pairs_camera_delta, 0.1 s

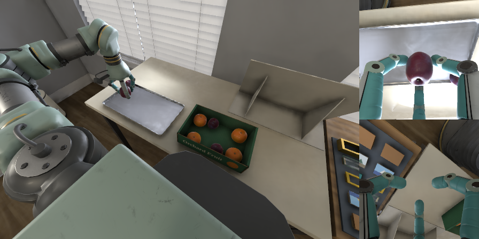R 472 221 307, 0 62 79, -90 -34 27, 48, tips 0 -32 132, 28 16 133, -27 16 133. L -248 -129 624, 0 61 79, -100 -7 6, 40, tips 0 31 146, 26 -15 146, -20 -11 146. Base. Head 36 52. Camera 527, 0 -61 -79

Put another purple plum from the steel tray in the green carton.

R: grip=+1 thumb thumb_x=+0 thumb_y=+0 thumb_z=+0 index index_x=+0 index_y=+0 index_z=+0 middle middle_x=+0 middle_y=+0 middle_z=+0 | L: position x=+52 y=+16 z=-16 rotation rx=+0.9 ry=+2.1 rz=-2.2 grip=-15 thumb thumb_x=+0 thumb_y=-8 thumb_z=-2 index index_x=-11 index_y=+6 index_z=-4 middle middle_x=+11 middle_y=+5 middle_z=-4 | base forward=+0 left=+0 turn_left=+0.0
